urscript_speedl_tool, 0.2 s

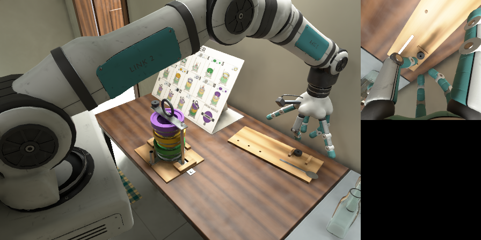R 382 522 652, -1 100 0, 84 1 54, 36, tips 0 -26 146, 113 -37 129, 15 21 146, -15 21 146, -113 -36 129. Base. Camera 1384, -2 57 82, 100 3 0

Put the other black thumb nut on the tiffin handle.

speedl(in_tool([-0.002, 0.001, 0.002, 0.00, 0.00, 0.00]), a=5)
rq_move(197)
set_thumb([0.000, 0.000, 0.000])
set_index([0.000, 0.000, 0.000])
set_middle([0.000, 0.000, 0.000])
set_ring([0.000, 0.000, 0.000])
set_little([0.000, 0.000, 0.000])
set_base([0.000, 0.000, 0.00])
